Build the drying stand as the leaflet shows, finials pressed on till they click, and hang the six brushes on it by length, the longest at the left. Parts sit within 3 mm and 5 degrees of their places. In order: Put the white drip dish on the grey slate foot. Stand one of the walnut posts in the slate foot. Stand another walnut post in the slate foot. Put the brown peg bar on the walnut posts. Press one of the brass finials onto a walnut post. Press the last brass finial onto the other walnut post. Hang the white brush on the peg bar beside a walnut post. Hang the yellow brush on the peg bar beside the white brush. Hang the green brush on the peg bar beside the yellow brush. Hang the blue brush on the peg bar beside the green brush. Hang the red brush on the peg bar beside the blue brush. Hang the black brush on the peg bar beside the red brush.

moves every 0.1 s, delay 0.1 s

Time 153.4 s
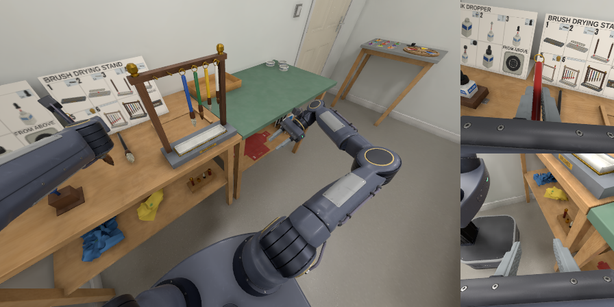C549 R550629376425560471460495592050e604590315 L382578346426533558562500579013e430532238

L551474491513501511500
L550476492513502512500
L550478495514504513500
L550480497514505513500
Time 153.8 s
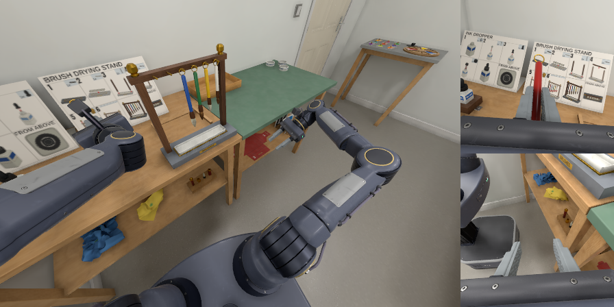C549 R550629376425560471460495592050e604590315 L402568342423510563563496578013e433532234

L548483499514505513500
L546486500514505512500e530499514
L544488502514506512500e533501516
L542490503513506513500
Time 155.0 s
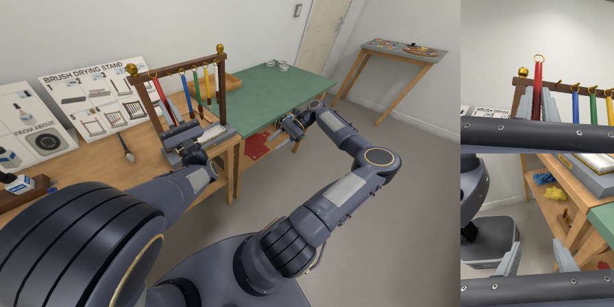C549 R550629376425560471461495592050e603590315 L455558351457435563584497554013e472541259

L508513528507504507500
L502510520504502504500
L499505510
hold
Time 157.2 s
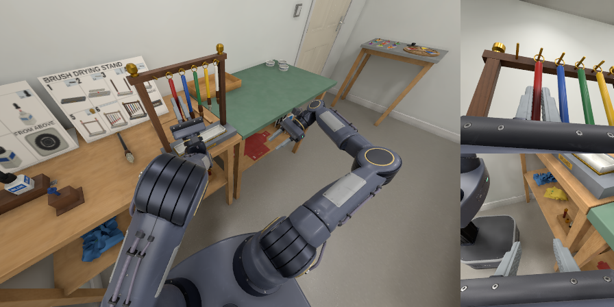C549 R550629376425560471461495592050e603589315 L454566370467425557586500551013e477556280

L500499499
hold
hold
L499499498
hold
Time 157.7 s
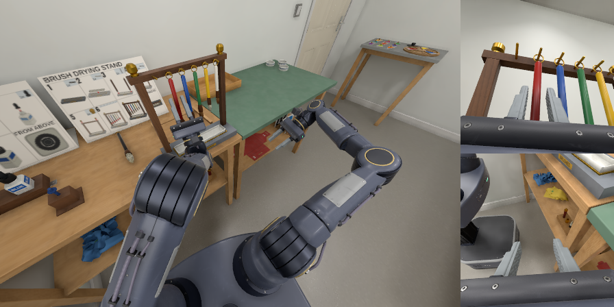C549 R550629376425560471461495592050e603589315 L455566370467425557586501551028e477556280

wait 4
L499499498
hold
hold
hold
L503507492
L506515486499500499505
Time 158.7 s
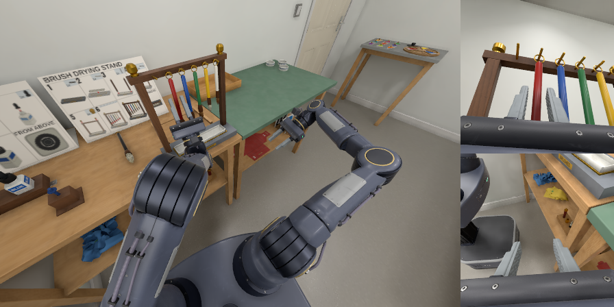C549 R550629376425560471461495592050e603589315 L454566370467425557586501551028e477556280

L505517485495499496500
L501514487490499492500
L496511486487498489500
L493510485486497488500
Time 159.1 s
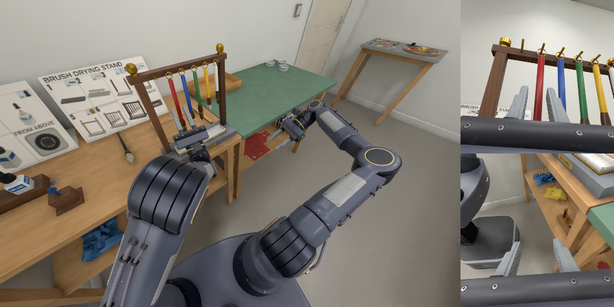C549 R550629376425560471461495592050e603589315 L456573365461434564586499552033e478554277

L489509484486496488500
L486508483486496487500e484478474
L483507483486496487500
L482506483486496487500
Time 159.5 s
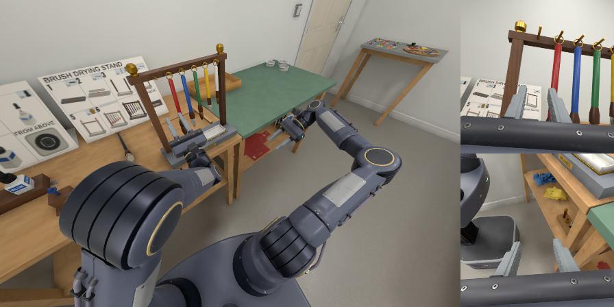C549 R550629376425560471460495592050e603590315 L451577358447457573582495557033e471544267

L479506484486496487500
L477506484486496487500
L475507485486496487500
L473508487486496487500
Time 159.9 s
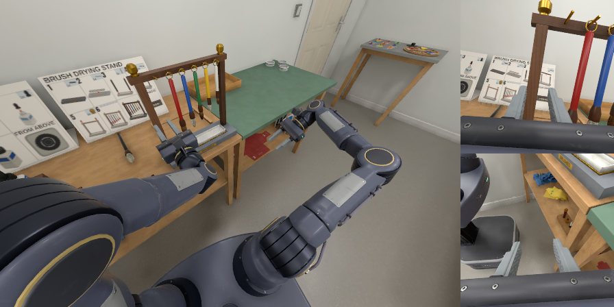C549 R550629376425560471460495592050e604590315 L442580352437483576578493563033e460537256

L471508489486496487500
L469509491486497487500
L466510494486498487500
L464512497486498488500
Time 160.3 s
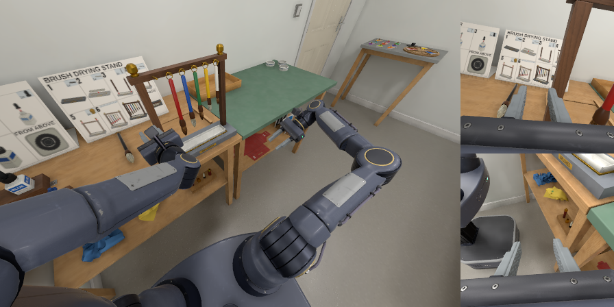C549 R550629376425560471461495592050e604590315 L430584348433511573573492568033e446533247

L460515502486498488500
L457517508485499488500
L455520514486501489500
L455521519487502490500
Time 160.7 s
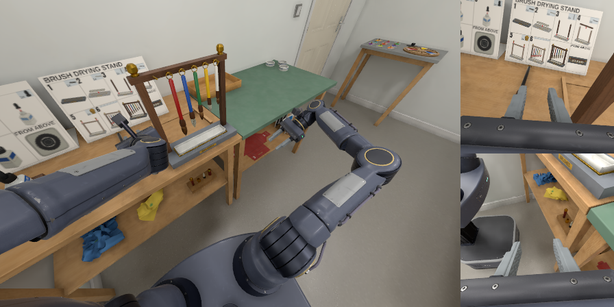C549 R550629376425560471461495592050e604590315 L413591351436538567571495571033e436532244

L457522524489503492500
L460522527490503493500
L461524530491504493500
L462524531492504494500
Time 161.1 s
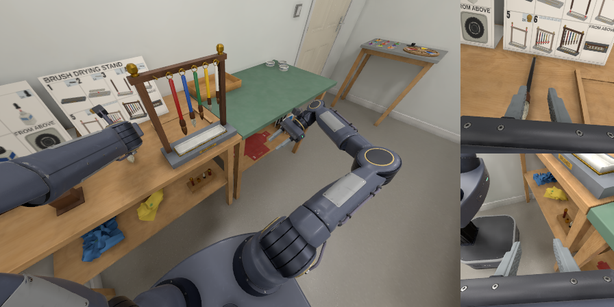C549 R550629376425560471461495592050e604590315 L396601362444555561573498569033e431535253

L462524533493504495500
L463524533493504495500
L464524531493504495500
L465523528494503495500
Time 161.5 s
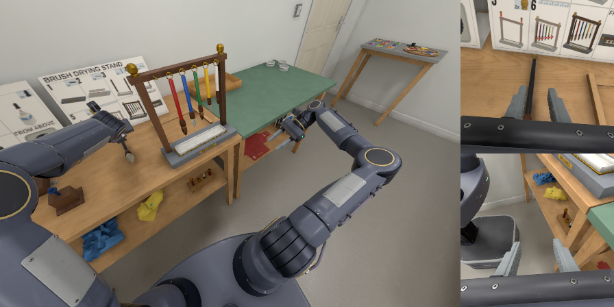C549 R550629376425560471461495592050e604590315 L382610374451565558576499565033e422543268

L473518520495502496500
L481512512496501497500
L491506505
hold
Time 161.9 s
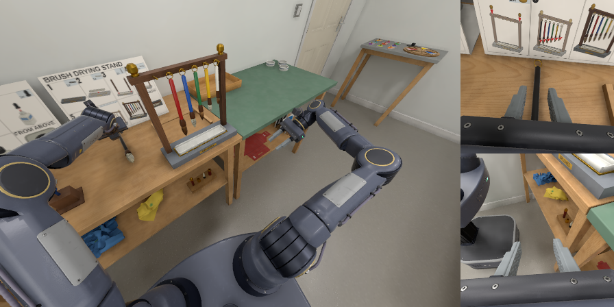C549 R550629376425560471461495592050e604590315 L370618384457572554578500563033e412554278

hold
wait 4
L500499500
hold
hold
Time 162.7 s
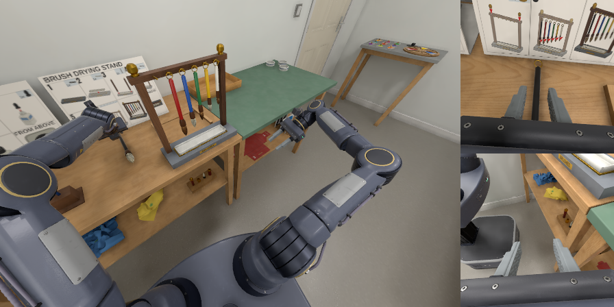C549 R550629376425560471461495592050e604590315 L369618384457572554578500563033e411555279

hold
L498509501
L496518504499499500500
L494523505e501512514
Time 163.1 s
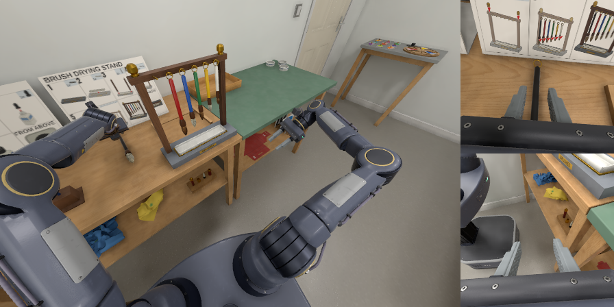C549 R550629376425560471461495592050e604590315 L369620385457572554578500563033e411555279

L494522505e501511513
L495518504
L495515503
L497509502
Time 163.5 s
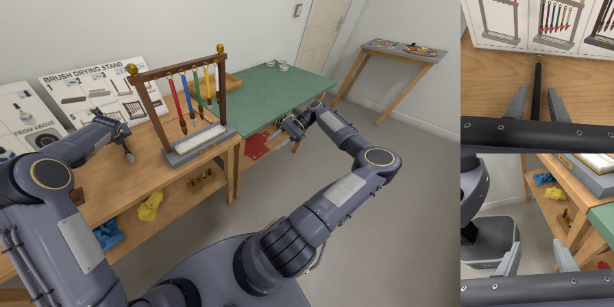C549 R550629376425560471461495592050e604590315 L367629387456573553577500563033e411560284

hold
hold
L500499498500500500467
hold
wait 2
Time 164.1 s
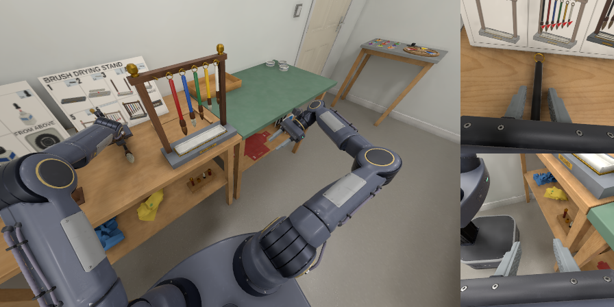C549 R550629376425560471461495592050e604590315 L367631388456573553577501563033e411561286

hold
hold
hold
hold
L499488498501500500500
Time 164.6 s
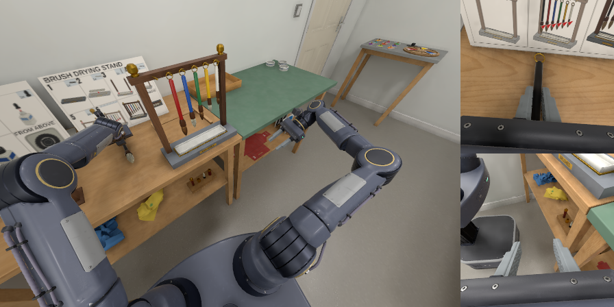C549 R550629376425560471461495592050e604590315 L367631388456573553577501563013e411561286

L500475496502500501500
L504463487503498503500
L508457477504496506500
L513454470505495508500
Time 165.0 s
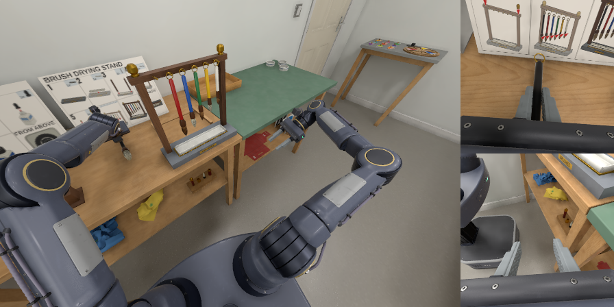C549 R550629376425560471461495592050e604590315 L367623386454571554577500564013e412557282

L515457466506495508500
L518459464507495509500
L521461463508496509500e531474463
L524463465509497510500
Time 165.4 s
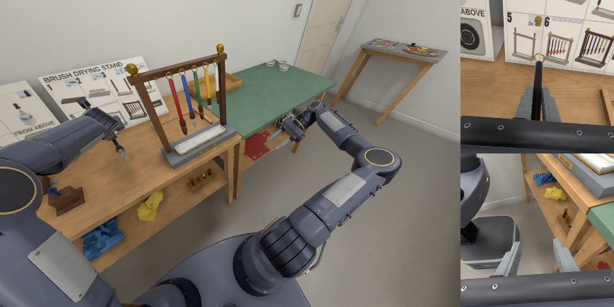C549 R550629376425560471460495592050e604590315 L374604373443559557572503569013e423542267

L527463465510497511500
L529465466511498511500
L532466467513499511500
L535468470514500512500
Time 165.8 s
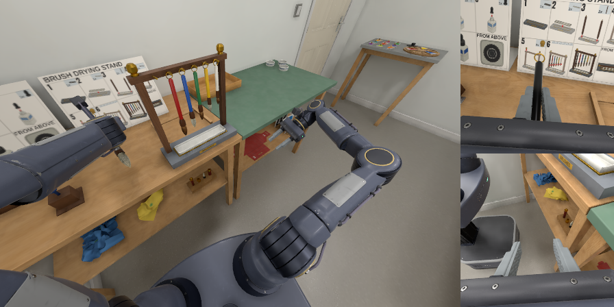C549 R550629376425560471460495592050e604590315 L385589358433541562569504572013e432534250

L536470474514501512500
L537473479515502512500
L537475481516503513500
L537478485516504513500
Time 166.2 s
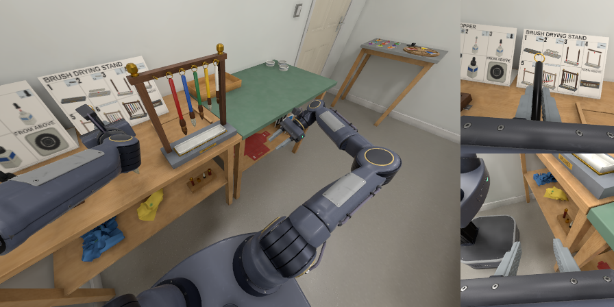C549 R550629376425560471460495592050e604590315 L400576347430516569570500571013e432532237

L537480488515504512500
L538483492515505512500
L537486495515505512500
L536488498516505512500
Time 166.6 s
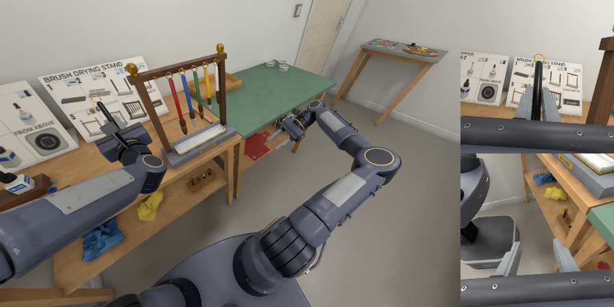C549 R550629376425560471461495592050e604590315 L415568342434488574575498566013e435532237

L536489501515506511500
L536491504515506511500
L534493507515506511500e535507531
L533495512515506512500e538511535
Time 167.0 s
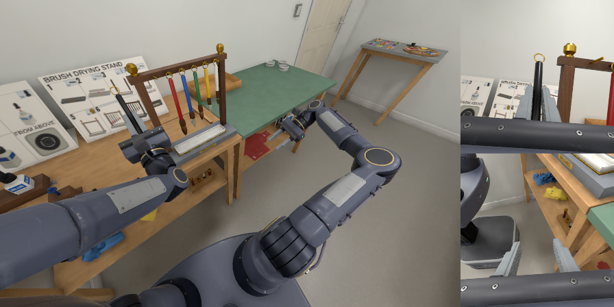C549 R550629376425560471461495592050e604590315 L431564343444462574580497559013e445532246

L533496516515505512500e536515537
L531498520514505511500e534520540
L528500524513504510500
L520501522510503507500
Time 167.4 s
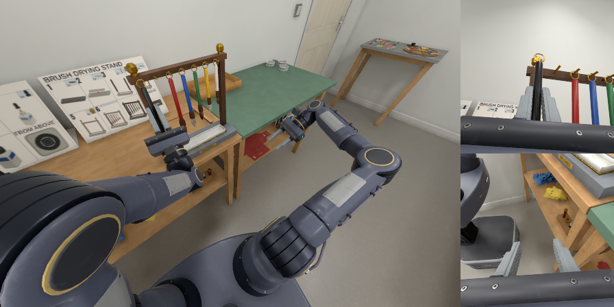C549 R550629376425560471461495592050e603589315 L445562350458438567585499552013e461539261

L512501516506502504500
L505500507503501502500
L501499501
hold
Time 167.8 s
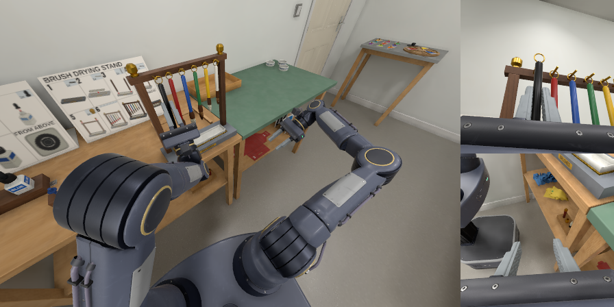C549 R550629376425560471461495592050e604589315 L451563357465429561587500549013e467545271

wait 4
L499499498
hold
hold
hold
L495500502500499500500
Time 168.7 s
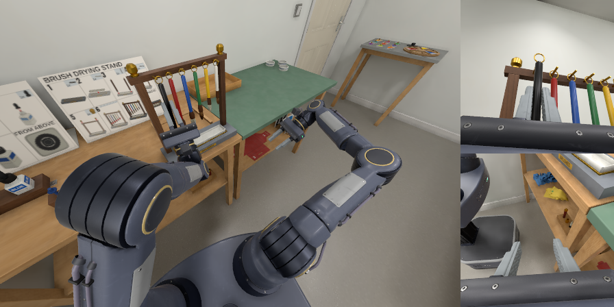C549 R550629376425560471461495592050e604589315 L451563357465429561587500549013e467545271

L491501506499499501500
L489502509
L490502510
L491502509
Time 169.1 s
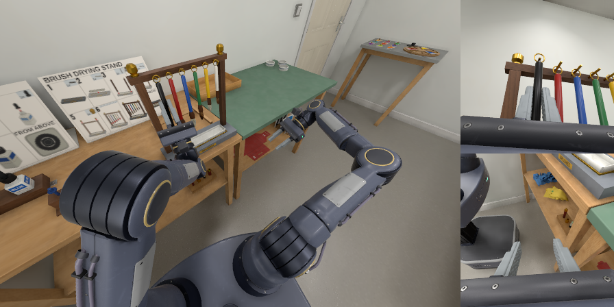C549 R550629376425560471461495592050e604590315 L448564361465429561586501550013e466546273

L492502508
L495503504
L499503500
L500502498
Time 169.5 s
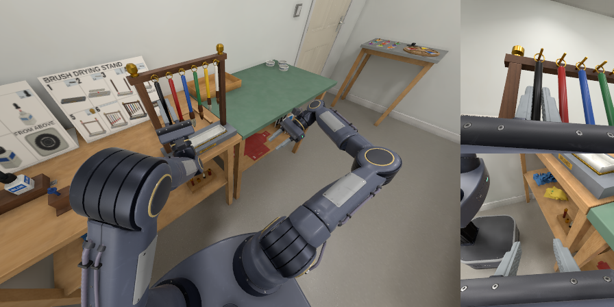C549 R550629376425560471461495592050e604589315 L446565364465429561586501550013e465548276

hold
hold
L499499499500500500515
hold
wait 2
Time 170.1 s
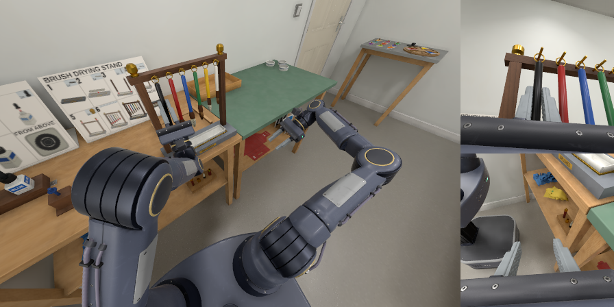C549 R550629376425560471461495592050e604589315 L446566364465429561586501550013e465548277

hold
hold
hold
hold
L503507492e507503500
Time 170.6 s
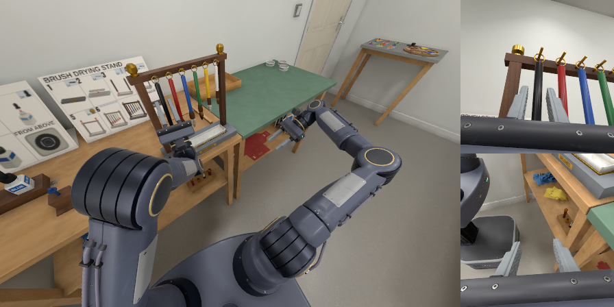C549 R550629376425560471461495592050e604589315 L446565364465429561586501550028e465548277

L507513486e510503500
L510513483497500499500e507498494
L511508482494500498500e503491486
L514502478491499498500e501485476
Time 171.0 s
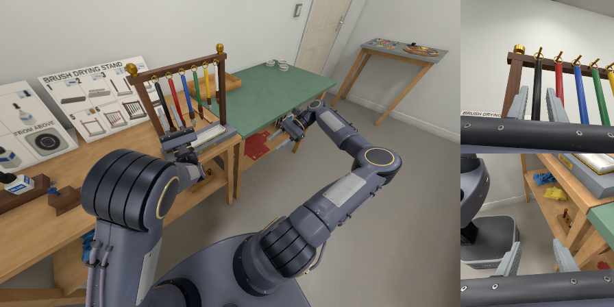C549 R550629376425560471461495592050e604589315 L448570360465430562587502550028e468548275

L517498475490499498500e499482470
L515497475493500498500e498486473
L511499477496501498500
L508501481499503498500
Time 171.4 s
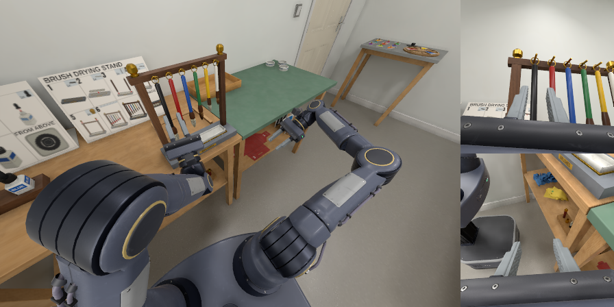C549 R550629376425560471460495592050e603590315 L455570350463440570586505550028e467542265

L506501483500504498500
L503501490
hold
hold
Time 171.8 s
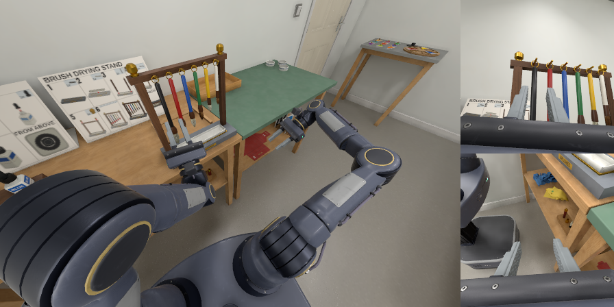C549 R550629376425560471460495592050e603590315 L458571344464442573588504546028e466539260

hold
hold
hold
hold
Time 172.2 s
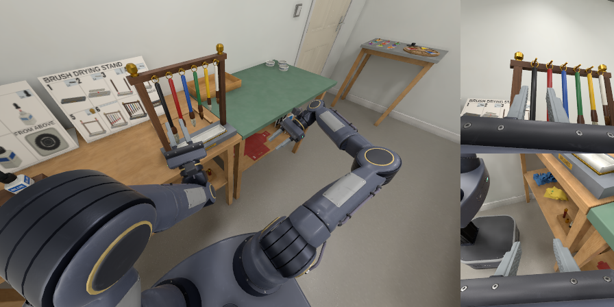C549 R550629376425560471461495592050e603590315 L458571344464441573588504547028e466540260

hold
hold
hold
hold
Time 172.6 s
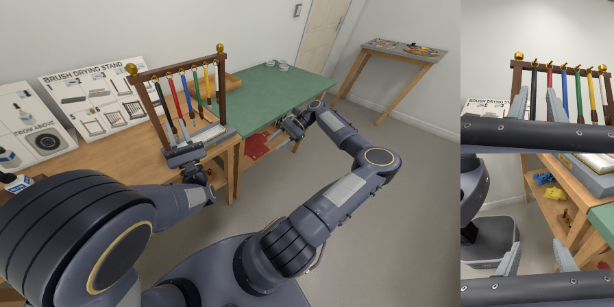C549 R550629376425560471461495592050e603589315 L458571344464441573588504547028e466540260

done
